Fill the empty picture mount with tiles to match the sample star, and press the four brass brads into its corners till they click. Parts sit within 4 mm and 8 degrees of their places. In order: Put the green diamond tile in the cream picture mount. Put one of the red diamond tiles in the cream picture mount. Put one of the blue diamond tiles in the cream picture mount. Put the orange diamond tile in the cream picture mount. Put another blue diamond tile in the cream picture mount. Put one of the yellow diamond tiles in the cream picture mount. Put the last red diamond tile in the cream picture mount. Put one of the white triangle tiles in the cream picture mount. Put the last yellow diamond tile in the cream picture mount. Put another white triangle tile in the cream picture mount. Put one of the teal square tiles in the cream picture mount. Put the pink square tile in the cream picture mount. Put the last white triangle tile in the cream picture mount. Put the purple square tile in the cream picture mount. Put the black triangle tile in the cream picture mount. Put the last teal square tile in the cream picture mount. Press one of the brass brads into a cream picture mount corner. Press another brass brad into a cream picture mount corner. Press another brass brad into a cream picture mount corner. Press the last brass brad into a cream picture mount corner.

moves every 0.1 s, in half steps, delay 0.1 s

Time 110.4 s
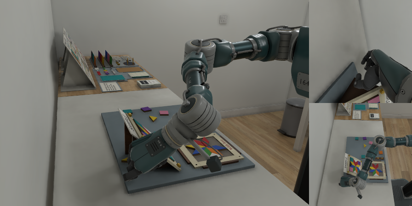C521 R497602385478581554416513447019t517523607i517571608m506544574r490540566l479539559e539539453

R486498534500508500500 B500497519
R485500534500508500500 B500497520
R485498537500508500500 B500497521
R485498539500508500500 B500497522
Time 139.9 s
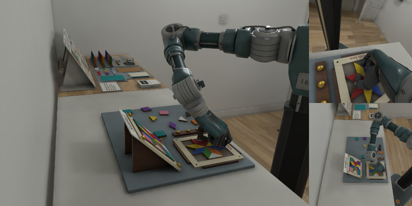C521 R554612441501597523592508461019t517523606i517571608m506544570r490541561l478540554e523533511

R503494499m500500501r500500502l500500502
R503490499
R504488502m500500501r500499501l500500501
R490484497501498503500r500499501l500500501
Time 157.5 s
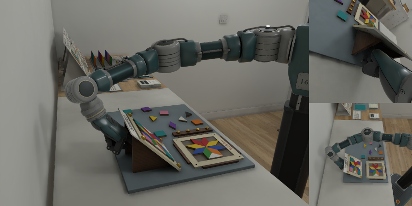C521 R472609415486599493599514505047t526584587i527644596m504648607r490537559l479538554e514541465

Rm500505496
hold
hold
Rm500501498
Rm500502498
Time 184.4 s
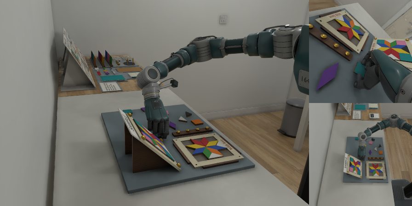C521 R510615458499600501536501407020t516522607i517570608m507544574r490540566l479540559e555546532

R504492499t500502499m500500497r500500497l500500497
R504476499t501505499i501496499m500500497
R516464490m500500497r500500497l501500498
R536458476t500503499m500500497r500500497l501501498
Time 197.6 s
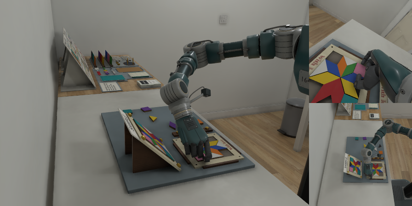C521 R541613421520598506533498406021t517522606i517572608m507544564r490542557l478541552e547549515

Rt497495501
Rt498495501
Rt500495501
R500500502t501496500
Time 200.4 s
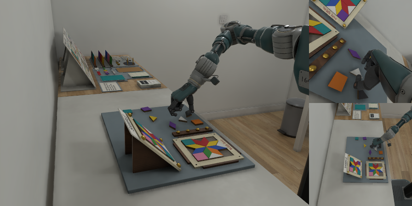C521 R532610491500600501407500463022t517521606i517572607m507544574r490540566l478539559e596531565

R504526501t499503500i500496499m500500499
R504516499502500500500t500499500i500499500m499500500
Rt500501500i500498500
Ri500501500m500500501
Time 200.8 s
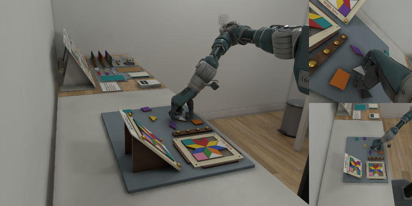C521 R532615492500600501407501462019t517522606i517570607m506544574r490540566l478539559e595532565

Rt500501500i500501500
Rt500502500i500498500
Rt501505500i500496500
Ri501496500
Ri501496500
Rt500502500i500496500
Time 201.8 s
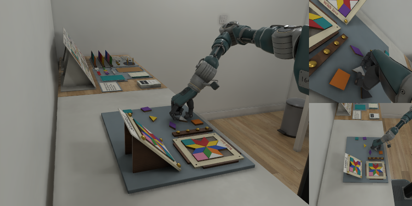C521 R532615491500600501407500462011t517528607i518564608m506544574r490540566l478539559e595532565

R503480497t501504499i501496499m500500497l501500497
R504464491500494500500m500500497r500500497
R509460474500472500500m500500497r500500497l500500498
R515466454500452500500t500503498m500500497l500500498
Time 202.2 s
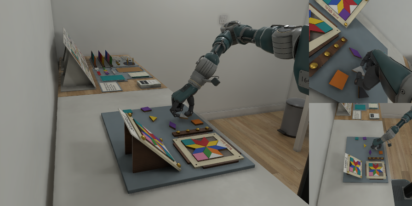C521 R533610490500600501409501458011t518528607i518564608m506544570r490540562l479539556e596531565

R516478441500442502500m500500497r500501497l500501498
R515488437500438502500
R517496439500436500500m500500497l500501498
R518500441500436500500
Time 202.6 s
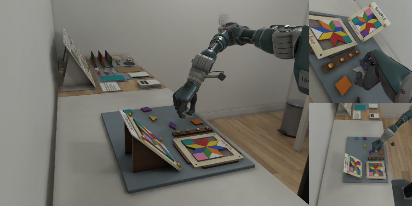C521 R535606478500600501436501423010t518529607i518564608m506544567r490541559l478540554e592532564

R518500439500436500500m500501498r500501499l500501499e448510476
R517498437500436500500
R517498437500436502500
R519502439500436500500
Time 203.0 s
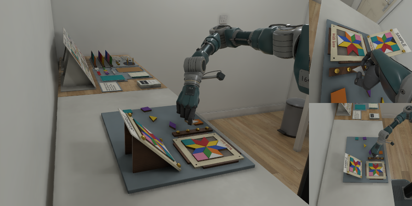C521 R538605466500600501473501404011t518529607i518564608m506544564r490541558l478541552e581535558

R519506437500438500500
R519510437500446500500e437514446
R516516450500464500500
R511518465500482502500
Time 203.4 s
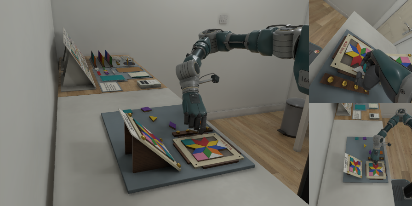C521 R542607451500600500522501402011t518529607i518564608m506545564r490542558l478541552e567539547

R509514484500492500500
R505504495500498500500
hold
hold
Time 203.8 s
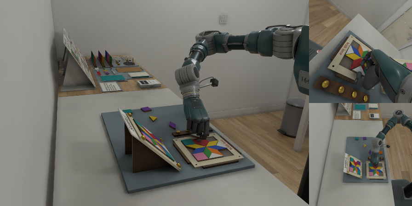C521 R543610448500600501527501404011t518529607i518564608m506545564r490542558l478541552e563541543

R500504500494502499500
R500510502487504497500
R501512504
R502510500
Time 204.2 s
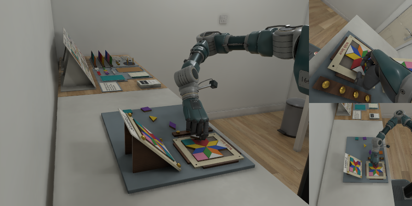C521 R543611448501600495525495403011t518529607i518564608m506545564r490542558l478541552e564542544

R501506496
R503504495
R505500495
R507500492t500502499i501495497r500501499
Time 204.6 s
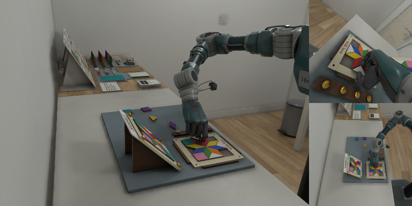C521 R543613448501600495525495403011t518529606i518564608m506545564r490542558l478541552e564542544

hold
hold
R502502500
hold
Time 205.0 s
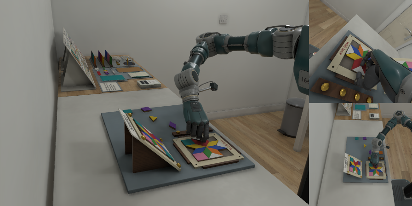C521 R543613447501600495525495403011t518528607i518564608m506545564r490542557l478541552e564543544

R502502498
hold
R504500499
hold
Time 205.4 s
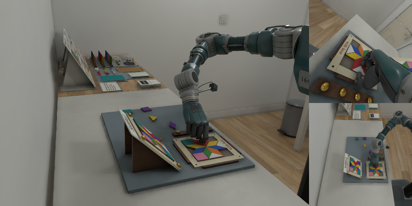C521 R543613447501600495525495403011t518528607i518564608m506545564r490542557l478541552e563543543

Ri500496499
Rt500501500i500499500
Rt500499500i500501500
Rt500498500i500502500
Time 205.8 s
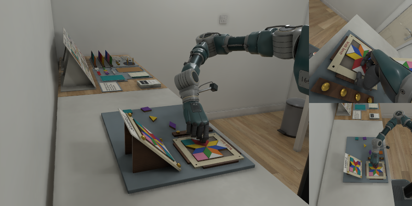C521 R543613447501600495525495403011t518528607i518564608m506545564r490542557l478541552e564543544

Rt500497500i500503500
Rt500496500i500505500m500500502r500499501l500499501
Rt499494500i499507500m500499504r500498502
Rt499492501i499508500m500499506r500499504l500500503
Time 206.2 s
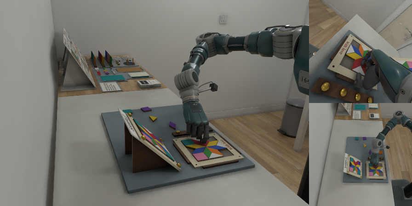C521 R543613447501600495525495403017t518524607i518568608m506544565r490542558l478541553e564543544

Rt499495500i499506500m500500506l500500503
Ri499503500m500500505r500500502l500500503
Rr500500502
Rm500500502r500500502l500500502
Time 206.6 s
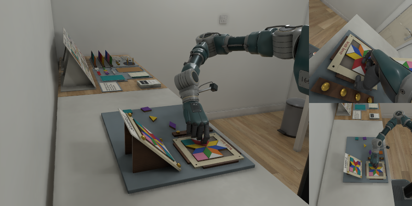C521 R543613447501600495525495403026t517518607i516575608m506544573r490541562l478541556e564543544

R502496500r500500502
R498480502500502500500r500500502l501500501
R492466512500508500500r500499503l501498502
R475466536500522502500r500500502l501499501
R458474560502536502500r500500501
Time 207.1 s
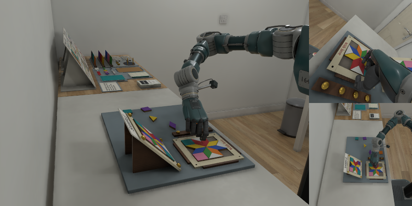C521 R542610448501600495523495403026t517518607i516575608m506544574r490541565l478540558e565541545

R447486577502546500500l500500501
R440496583502548500500
R440498583502550500500
R440498583502550500500
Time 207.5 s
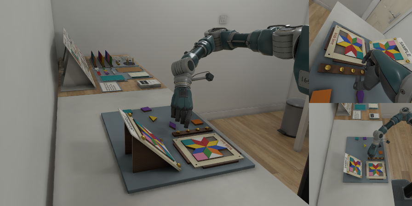C521 R531606464500600496491496400026t517518607i516575608m506544574r490540566l478539560e575538555

R440498583502548502500
R438498583502548502500
R440498583502550500500
R440498583502550500500
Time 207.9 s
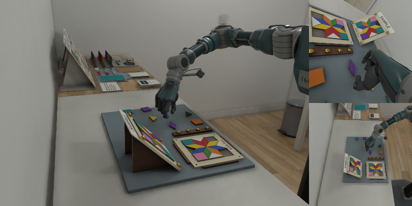C521 R517606483499600498455498411026t517518607i516575608m506544574r490540566l478539560e584535560

R440500583502550500500
R440500583502548500500
R443500578502544500500
R448502571502538500500
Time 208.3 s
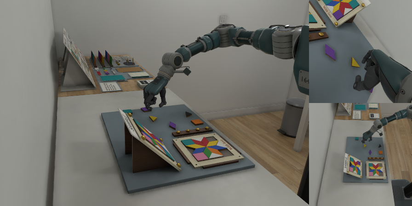C521 R504607502499600500425499434026t517518607i516575608m506544574r490540566l478539560e587534562

R460508554502526500500
R475510534502514500500
R489506517
R499502504
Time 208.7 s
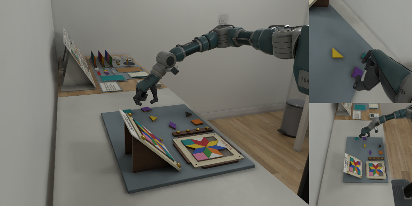C521 R494608514500600501413501451026t516518607i516575608m506544574r490540566l478539560e585535561

R504500499500500502500
R503498497
hold
hold
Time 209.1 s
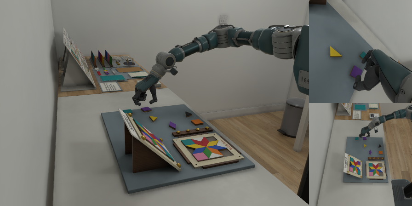C521 R494609515500600501413500451026t516518607i516575608m506544574r490540566l478539560e586535561

hold
hold
hold
R503498497
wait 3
R505510503
R508524507502500500500
R508530507
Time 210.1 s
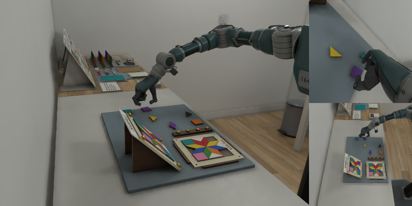C521 R494610515500600501413500451026t516518607i516575608m506544574r490540566l478539560e585535561

R505528503e489498498
R502516500
hold
hold
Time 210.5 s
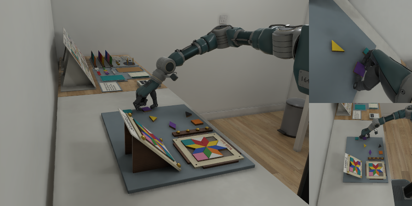C521 R494615517500600502413501451026t516518607i516575608m506544574r490540566l478539560e584535560

hold
Rt500503500i500497500
Rt500505500i500495500
hold
Ri500495500
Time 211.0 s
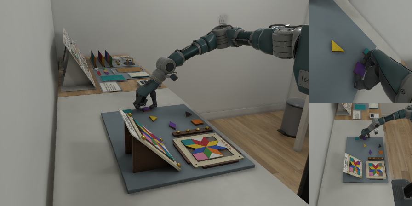C521 R495615517500600502413501451021t517521607i517572608m506544574r490540566l478539560e584535560

Rt500497500i500499500
Rt500499499i500498499l501500499
R503496497t500502498i501497498m500500497r500500497l501500497
R505482497t500504499i501495499
R510464492500496500500m500500497r500500497l500500497
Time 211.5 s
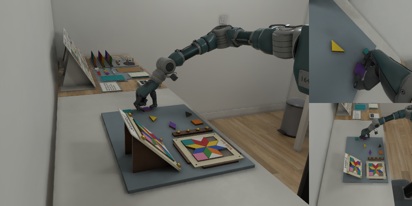C521 R495615516500600502413501451020t516521606i517569607m506544573r490540565l479539559e584535560

R529456471500482500500t500503499m500500497r500500497l500500498
R548460449500468500500m500500497l500500498
R563476433500460500500m500500497r500500497l500501498
R568492428500456500500m500500497l500501498
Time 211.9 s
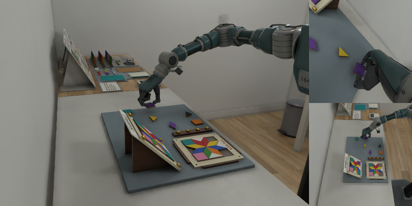C521 R500607511500600502420501440020t517522607i517570608m506544569r490540561l479539556e588533562

R572500425500452500500
R571500423500452500500m500501498r500501498l500501498
R571500423500452498500
R571500423500452498500
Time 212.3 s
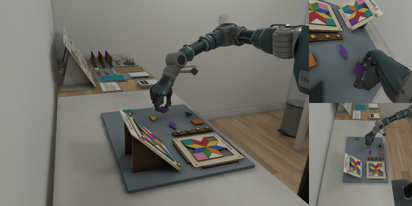C521 R515606495499600501445501416020t517522607i517570608m506544566r490541559l478541553e589533562

R571500423500452500500i501495498m500500499r499501499
R571498423500452500500
R574500425500452498500
R574500425500454498500
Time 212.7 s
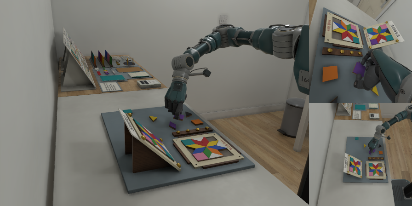C521 R530606478499600501479501402020t517522607i517570608m506545564r490542557l478541552e584535560

R572500425500454500500e457508472
R570500426500454500500
R566504428500458500500
R562508436500464500500
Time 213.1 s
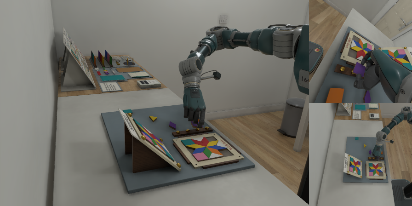C521 R545606461499600501515501401020t517522607i518570608m506545564r490542557l478541552e575537554

R547512451500476498500
R530516469500490498500
R517512484500498500500
hold
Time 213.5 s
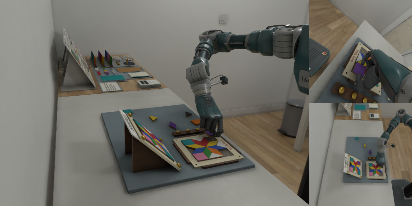C521 R554609451500600501533501406020t517522607i518570608m506545564r490542557l478541552e567541547

hold
hold
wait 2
R500500500
hold
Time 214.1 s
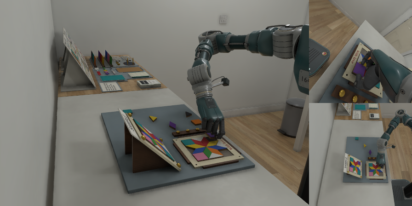C521 R555610450500600501533501406020t517522607i518570608m506545564r490542557l478541552e567541547

R502500500
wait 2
R500504500499500488500
R498508498499500476500
R498510498500500482500
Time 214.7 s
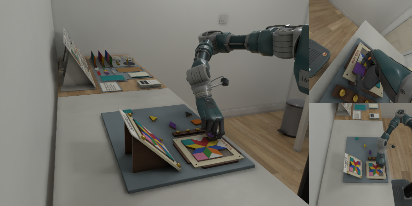C521 R555610450501600500533500406020t517522607i518570608m506545564r490542557l478541552e567541547

R500510498
hold
R502502498
R501500494
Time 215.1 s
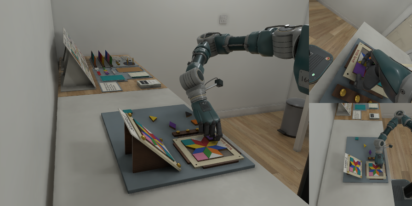C521 R555612450512599500533496406020t517522607i518570608m506545564r490542557l478541552e565543545

R500500490e492496493
R498500492
hold
R504502499
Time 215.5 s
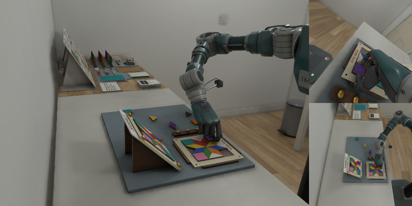C521 R554613449511599500533497406020t517522607i518570608m506545564r490542557l478541552e564542544

R504504499t500502500i500494497
hold
hold
hold
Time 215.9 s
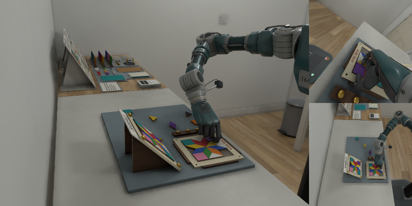C521 R554613449511599500533497406020t517522608i517569608m506545564r490542557l478541552e564543544

Rt500502499i501498499
Rt500500499i500500501
Rt500499500i500501500
Rt500498500i500502500
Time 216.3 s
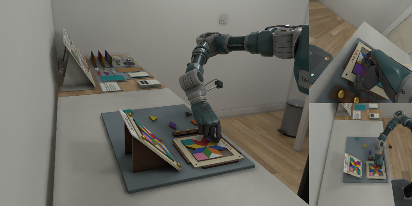C521 R554613449511599500533497406020t517522607i517569608m506545564r490542557l478541552e564543544

Rt499497500i499504499m500500501r500500501l500500501
Rt499497500i499506500m500499505r500498503
Rt499498499m500500506r500499506l501497503
Rm500500506r500499505l501498504
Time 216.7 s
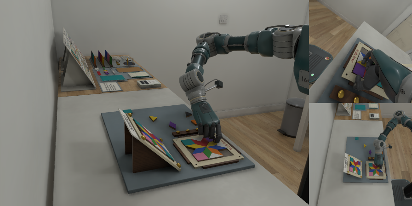C521 R554613449511599500533496406025t516519607i516573607m506544566r490541558l478541553e564543544

R502490502500504500500m500500505r500499503l500499502
R502472508500508500500r500500502l500500502
R497464523500524502500r500500502
R493470542501544504500l501500502
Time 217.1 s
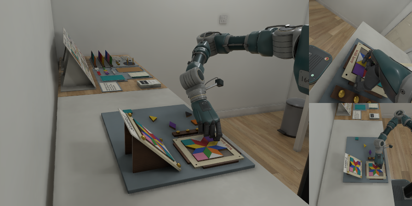C521 R554611450511599500530496405027t516518606i516576608m506544573r490540563l478539556e565542545

R490482557499558504500m500500501r500500502
R489492562499564504500l500500502
R487498562501566504500
R487498562502568502500l500500501
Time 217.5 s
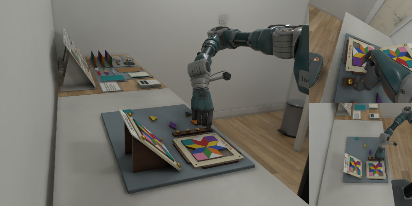C521 R552606461507600496490497401027t516518606i516576608m506544574r490540566l479539559e581536558

R487498562502568502500
R486500560503566503500
R488500560502566502500
R487500562504566501500
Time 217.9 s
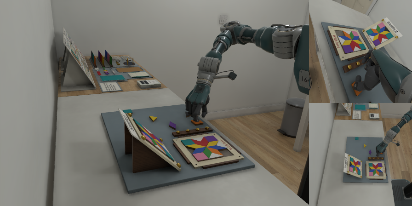C521 R548606476503600496443498418027t516518606i516576608m506544574r490540566l478539560e597531566

R487500562504568501500e546496515
R484500561504568501500
R485500563504566501500
R485504565504564499500
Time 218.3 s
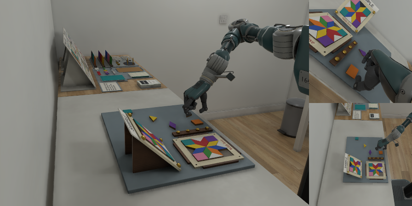C521 R545606490500600498410499456027t516518606i516576608m506544574r490540566l478539560e606529568

R486508558504552499500
R488512548504532499500
R492510530502516500500
hold
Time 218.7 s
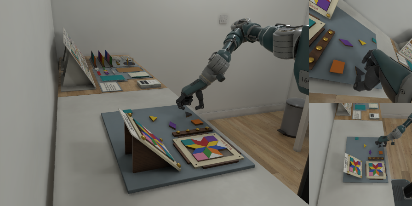C521 R542608503500600500400500492027t516518606i516576608m506544574r490540566l478539560e609528569

R500500500
R502500498
hold
R502506502t501505500i501495500
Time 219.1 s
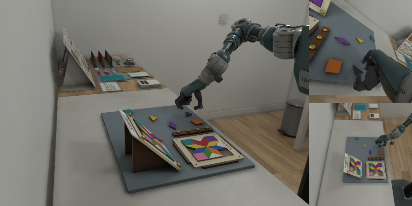C521 R541609504500600501400500495027t516518606i516576608m506544574r490540566l478539560e610528569

R505518505
R506526507502502500500
R505528503t500498500
R502520500500500500500t500501499i500496499m500500499r500500499l501500499
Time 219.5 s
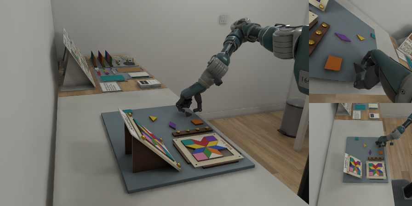C521 R542613506500600501400500496020t517522606i517571608m506544574r490540566l478539560e609528569

R502510500t500499500i499500500m500499500r500501500l501500500
Rt500501500i500499500r500501500
Rt500501500i500502500r500500501
Ri500501500
Rt500505500i500495500
Ri500495500
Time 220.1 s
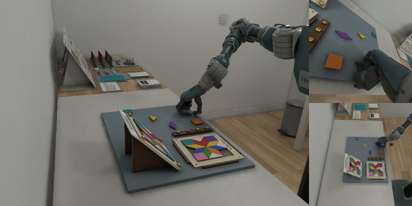C521 R542615506500600501400500495019t517523606i517570607m506543574r490540567l479539559e608529569

Ri501495500r500500499
Rt501502500i501495500
Rt501502500
Rt500499500i499500500
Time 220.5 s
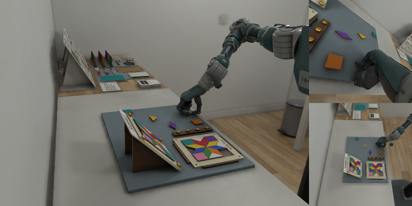C521 R542615506500600501400500495012t517527606i518565607m506543574r490540566l479539559e608529569

Rt500501499i500498499m500501499r500500499l500500499
Rt500502498i501497498m500500497r500500497l500500497
R502490498t500502499m500500497
R501472496t500503499i500496499m500500497r500500497l501500497
